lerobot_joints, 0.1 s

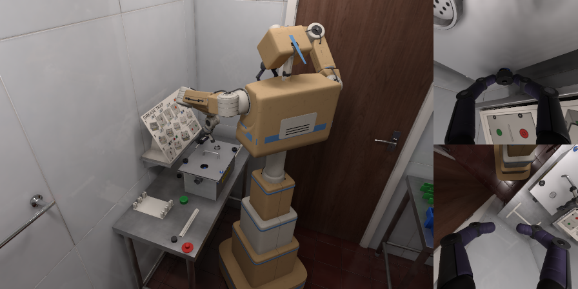R joints 135 9 -102 93 -84 44 86, 349 -117 578, 0 0 -100, 9 100 0, 33, tips 0 -25 130, 0 24 130. L joints 82 26 -124 98 -50 -43 84, 453 262 209, 50 13 -86, -27 96 -1, 26, tips 0 20 145, 0 -23 147. Torso joints 724. Base. Camera -969 749 1173, 77 -32 -55, -38 -92 0
{"right_j1.pos": 135.4, "right_j2.pos": 9.3, "right_j3.pos": -102.4, "right_j4.pos": 93.3, "right_j5.pos": -83.8, "right_j6.pos": 44.1, "right_j7.pos": 86.4, "right_grip.pos": 26, "right_thumb_x.pos": 0.0, "right_thumb_y.pos": -24.7, "right_thumb_z.pos": 130.4, "right_index_x.pos": 0.0, "right_index_y.pos": 24.5, "right_index_z.pos": 130.5, "left_j1.pos": 81.7, "left_j2.pos": 26.4, "left_j3.pos": -123.8, "left_j4.pos": 98.0, "left_j5.pos": -49.8, "left_j6.pos": -43.3, "left_j7.pos": 83.8, "left_grip.pos": 21, "left_thumb_x.pos": 0.0, "left_thumb_y.pos": 19.9, "left_thumb_z.pos": 144.6, "left_index_x.pos": 0.0, "left_index_y.pos": -23.0, "left_index_z.pos": 146.9, "t1.pos": 723.6, "forward.pos": 0.0, "left.pos": 0.0, "turn_left.pos": 0.0}

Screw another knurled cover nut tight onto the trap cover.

{"right_j1.pos": 135.4, "right_j2.pos": 9.3, "right_j3.pos": -102.4, "right_j4.pos": 93.3, "right_j5.pos": -83.8, "right_j6.pos": 44.1, "right_j7.pos": 86.4, "right_grip.pos": 26, "right_thumb_x.pos": 0.0, "right_thumb_y.pos": -24.7, "right_thumb_z.pos": 130.4, "right_index_x.pos": 0.0, "right_index_y.pos": 24.3, "right_index_z.pos": 130.4, "left_j1.pos": 82.0, "left_j2.pos": 26.6, "left_j3.pos": -124.1, "left_j4.pos": 98.3, "left_j5.pos": -49.4, "left_j6.pos": -43.2, "left_j7.pos": 82.9, "left_grip.pos": 10, "left_thumb_x.pos": 0.0, "left_thumb_y.pos": 15.4, "left_thumb_z.pos": 143.2, "left_index_x.pos": 0.0, "left_index_y.pos": -14.5, "left_index_z.pos": 143.9, "t1.pos": 723.6, "forward.pos": 0.2, "left.pos": 0.0, "turn_left.pos": 0.0}
